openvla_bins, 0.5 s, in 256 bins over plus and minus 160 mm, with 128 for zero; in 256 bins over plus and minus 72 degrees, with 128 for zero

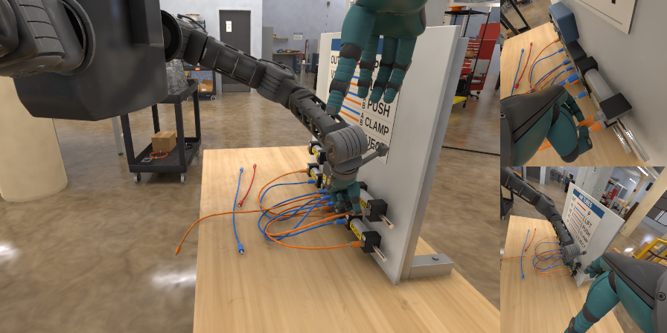R 123 -83 362, -15 87 47, 60 -31 74, 96, tips 15 -12 123, 21 106 124, 4 106 125, -13 107 122. L 271 129 798, 27 96 6, 9 4 -100, 1, tips 18 -35 106, 18 -58 108, 7 -45 63, -10 -43 55. Base. Camera 575, 0 -92 -38

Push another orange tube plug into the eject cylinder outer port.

128 128 128 128 128 128 255 128 128 128 128 128 128 128 128 128 128 128 128 133 126 129 128 128 128 0 128 128 128 128 128 128 128 128 128 128 128 128 128 128 128
